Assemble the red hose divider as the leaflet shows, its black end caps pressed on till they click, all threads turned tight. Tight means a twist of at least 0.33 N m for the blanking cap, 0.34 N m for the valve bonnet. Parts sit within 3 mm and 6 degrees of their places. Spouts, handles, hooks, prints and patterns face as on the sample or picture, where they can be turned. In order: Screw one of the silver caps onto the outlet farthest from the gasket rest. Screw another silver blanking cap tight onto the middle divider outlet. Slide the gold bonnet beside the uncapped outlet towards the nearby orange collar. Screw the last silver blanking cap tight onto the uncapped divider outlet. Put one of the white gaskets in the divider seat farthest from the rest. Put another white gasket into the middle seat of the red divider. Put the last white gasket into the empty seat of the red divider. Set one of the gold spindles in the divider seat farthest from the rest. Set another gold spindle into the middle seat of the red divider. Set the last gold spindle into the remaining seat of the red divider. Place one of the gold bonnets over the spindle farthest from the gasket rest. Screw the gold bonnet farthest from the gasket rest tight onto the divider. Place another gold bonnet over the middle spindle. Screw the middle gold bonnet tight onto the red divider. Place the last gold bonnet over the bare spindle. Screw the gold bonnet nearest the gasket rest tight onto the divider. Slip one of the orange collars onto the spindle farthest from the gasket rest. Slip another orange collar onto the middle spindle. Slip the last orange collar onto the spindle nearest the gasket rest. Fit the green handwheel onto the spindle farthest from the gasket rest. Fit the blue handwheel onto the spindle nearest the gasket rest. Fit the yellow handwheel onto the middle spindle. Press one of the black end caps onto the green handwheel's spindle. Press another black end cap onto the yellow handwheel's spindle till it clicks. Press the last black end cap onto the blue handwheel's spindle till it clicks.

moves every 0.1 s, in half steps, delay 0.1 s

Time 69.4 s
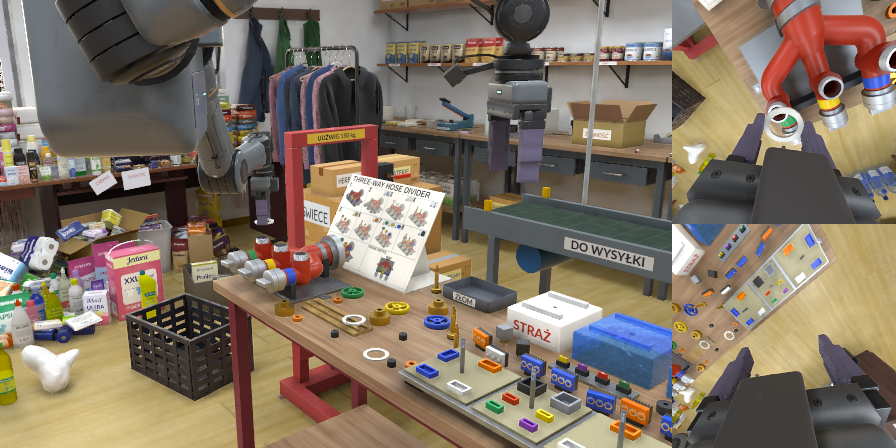C515 R561543472500600500513500401094e524457410 L444612677501600499498499400053e435558588

L500520500
hold
hold
hold
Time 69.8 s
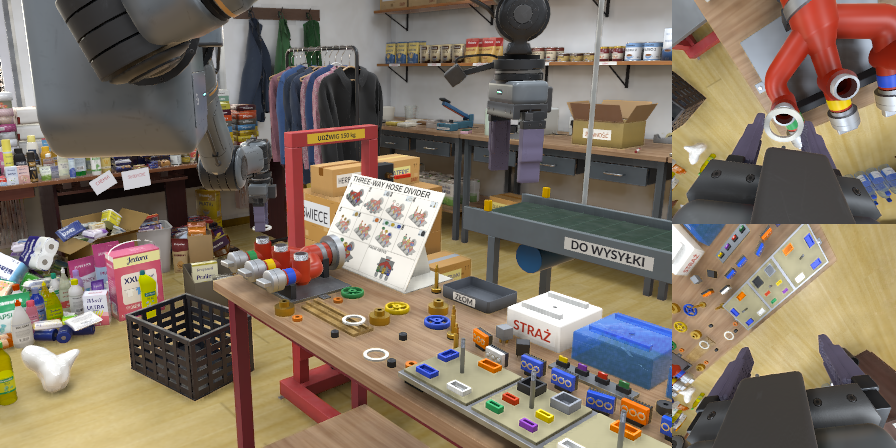C515 R561543472500600500513500401094e524457410 L443616679501600500498500400053e435557589

L501510497
L501518497
L502526499
L500530500
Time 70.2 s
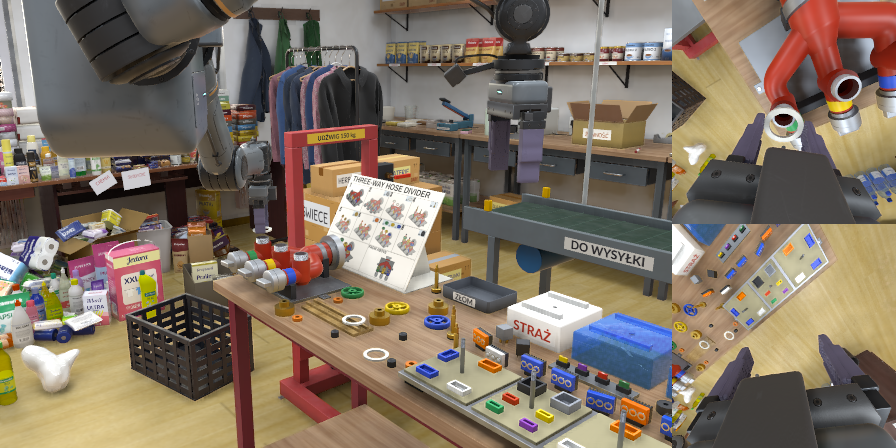C515 R561543472500600500513500401094e524457410 L444618678501600499498499400053e435557588

L500530500
L500526500
L500520500
L500516500
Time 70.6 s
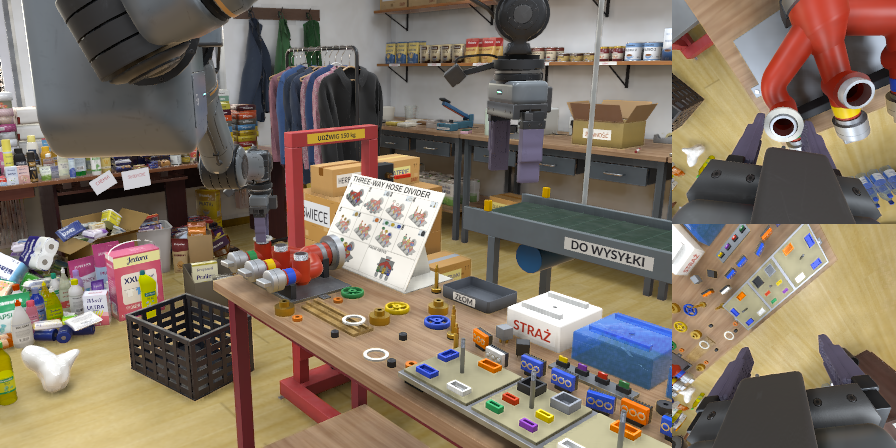C515 R561543472500600500513500401094e524457410 L444625678501600499498500400053e436557589

hold
hold
hold
L501502497500498500511
hold
